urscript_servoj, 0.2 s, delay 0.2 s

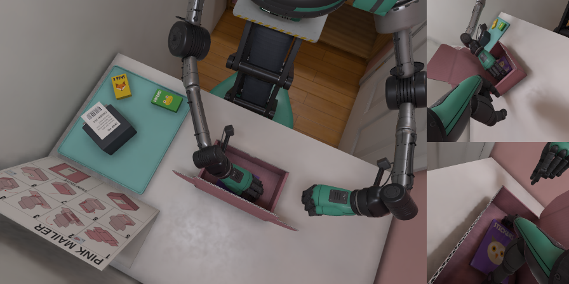R joints 54 0 -51 48 67 -66 -60, 532 79 811, 0 -3 -100, 4 100 -3, 96, tips 15 -29 113, 21 122 114, 4 123 114, -13 122 111, -28 117 92. L joints 36 39 -13 81 77 -89 -84, 535 295 929, 25 2 -97, -3 100 1, 18, tips 15 -24 124, 15 -70 125, 6 -44 74, -10 -40 66, -22 -39 60. Torso joints 304. Base. Camera 685 61 1696, -26 -12 -96, -39 92 -1
servoj([0.9508, -0.0051, -0.8960, 0.8365, 1.1681, -1.1456, -1.0389]) # right
rq_move(0) # right
set_thumb([0.015, -0.029, 0.113]) # right
set_index([0.021, 0.122, 0.114]) # right
set_middle([0.004, 0.123, 0.114]) # right
set_ring([-0.013, 0.122, 0.111]) # right
set_little([-0.028, 0.117, 0.092]) # right
servoj([0.6357, 0.6886, -0.2306, 1.4126, 1.3471, -1.5512, -1.4638]) # left
rq_move(207) # left
set_thumb([0.015, -0.024, 0.124]) # left
set_index([0.015, -0.070, 0.125]) # left
set_middle([0.006, -0.044, 0.074]) # left
set_ring([-0.010, -0.040, 0.066]) # left
set_little([-0.022, -0.039, 0.060]) # left
set_torso([0.304])
set_base([0.000, 0.000, 0.0000])

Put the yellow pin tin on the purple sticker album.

servoj([0.9585, 0.0120, -0.8923, 0.8899, 1.1630, -1.1757, -1.0000]) # right
set_thumb([0.014, -0.029, 0.113]) # right
set_ring([-0.013, 0.122, 0.112]) # right
set_little([-0.028, 0.119, 0.090]) # right
set_little([-0.021, -0.039, 0.060]) # left
set_base([0.000, 0.000, -0.0002])
